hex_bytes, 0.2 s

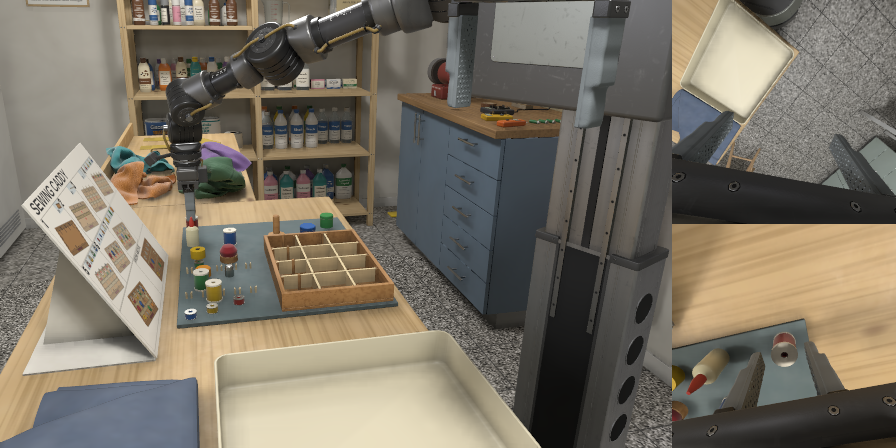R -350 447 1327, 0 100 0, -22 0 98, 46. L 144 59 457, 0 100 0, 60 0 -80, 110. Base. Camera 505, 0 34 94, 100 -1 0

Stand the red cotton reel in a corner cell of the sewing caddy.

8027FC8A6800800800943800800800800800800000800800800
